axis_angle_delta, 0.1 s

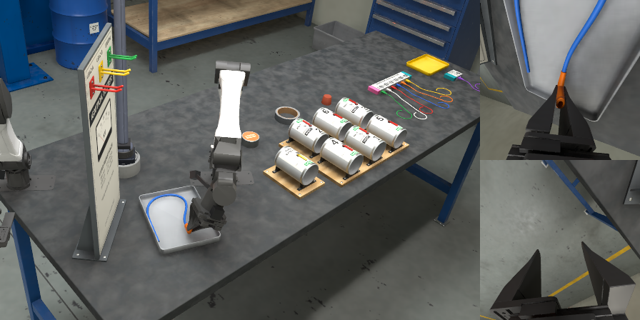R 398 -293 117, -1 0 -100, 2 100 0, 75. L 306 183 31, 23 -41 -88, -9 90 -44, 10. Camera 1363 51 1041, -79 18 -59, 16 98 9

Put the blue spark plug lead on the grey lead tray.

right position: 0.0 0.0 0.0
left position: 0.0 0.0 0.0; gripper: 4.4
